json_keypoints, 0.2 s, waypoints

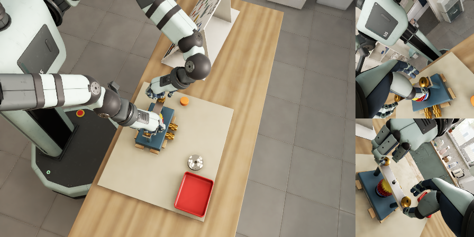R 473 -56 143, -1 0 -100, 95 31 -1, 39, tips 10 13 104, 21 65 105, 6 65 106, -8 34 52. L 471 67 146, 0 -1 -100, 96 28 0, 38, tips 15 -14 105, 20 -64 105, 5 -64 105, -9 -34 52. Base. Camera 624 -368 936, -9 42 -90, 95 31 5
{"right": {"points": [474.0, -56.0, 263.5, 445.1, -64.8, 143.7, 500.9, -46.5, 143.3], "thumb": [9.7, 13.3, 104.3], "index": [20.6, 64.6, 105.3], "middle": [5.8, 64.6, 105.8], "ring": [-8.3, 33.7, 52.1]}, "left": {"points": [471.1, 67.8, 266.0, 499.0, 74.8, 145.9, 443.7, 58.4, 146.0], "thumb": [14.8, -13.8, 104.7], "index": [19.7, -64.1, 105.4], "middle": [4.7, -64.1, 105.2], "ring": [-8.6, -34.0, 52.1]}, "base": [0.0, 0.0, 0.000]}

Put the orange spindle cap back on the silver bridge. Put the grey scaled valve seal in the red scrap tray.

{"right": {"points": [495.7, -58.0, 270.6, 458.7, -71.8, 150.9, 530.5, -43.4, 150.3], "thumb": [12.2, 2.7, 104.3], "index": [20.1, 74.8, 105.3], "middle": [5.8, 74.6, 105.2], "ring": [-8.3, 33.7, 54.5]}, "left": {"points": [475.5, 73.3, 281.7, 501.0, 89.4, 161.5, 449.4, 55.0, 161.9], "thumb": [13.4, -11.7, 104.6], "index": [19.7, -66.0, 105.4], "middle": [5.3, -66.1, 105.6], "ring": [-8.6, -34.0, 54.6]}}
